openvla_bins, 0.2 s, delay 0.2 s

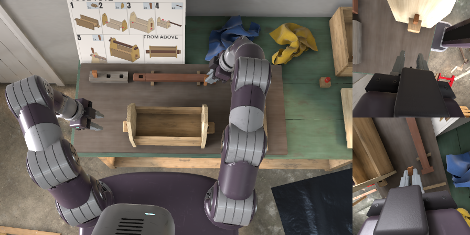R 123 -142 1344, -37 30 88, 20 -90 39, 11. L -274 16 1324, 42 27 87, -2 96 -29, 34. Base. Camera 2192, -1 -29 -96

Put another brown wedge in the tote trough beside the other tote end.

132 163 117 119 120 119 0 128 128 128 128 128 128 92 128 128 128
